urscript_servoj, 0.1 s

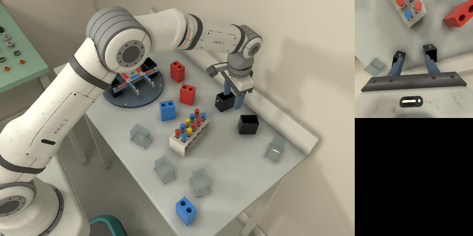R joints -1 47 72 0 61 10, 722 12 113, 1 0 -100, 15 99 0, 58. Torso joints 515. Base. Camera 230 -432 818, 33 52 -79, 85 -53 1
servoj([-0.0179, 0.8184, 1.2527, 0.0022, 1.0652, 0.1695])
rq_move(120)
set_torso([0.515])
set_base([0.000, 0.000, 0.0000])

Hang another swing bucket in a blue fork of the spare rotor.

servoj([0.0593, 0.8782, 1.1509, 0.0020, 1.1070, 0.3760])
